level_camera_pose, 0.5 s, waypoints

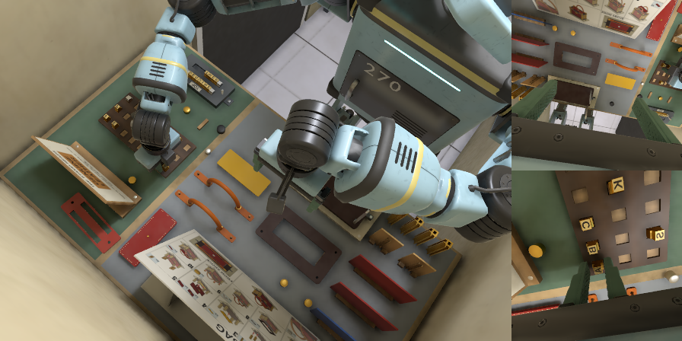R -156 1079 432, 1 100 -2, 64 1 77, 22. L 115 717 253, 0 100 0, -78 0 62, 110. Base. Camera 1115, 8 93 36, 100 -9 0
R461770358501600498564501577022 L529679313500600500422500562110 B500500500

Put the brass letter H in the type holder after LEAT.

R461771358500600499564501577000
